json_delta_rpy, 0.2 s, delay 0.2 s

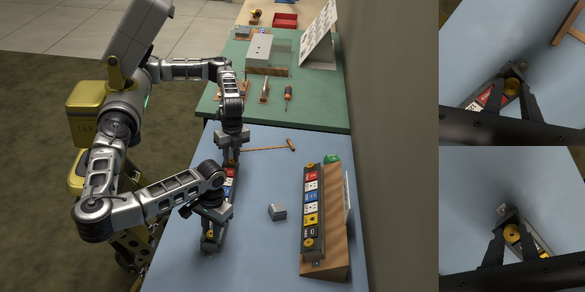R 329 -376 879, 0 0 -100, -81 59 0, 24. L 389 -45 881, 0 0 -100, 91 42 0, 26. Base. Camera 345 -1169 1747, 0 81 -58, 100 1 1

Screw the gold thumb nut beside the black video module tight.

{"right": {"position": {"x": 0.9, "y": 0.0, "z": 0.0}, "rotation": {"roll": 0.0, "pitch": 0.0, "yaw": 0.3}, "grip": 0.36}, "left": {"position": {"x": 0.0, "y": -0.3, "z": -0.3}, "rotation": {"roll": 0.0, "pitch": 0.2, "yaw": -0.4}, "grip": 0.37}}
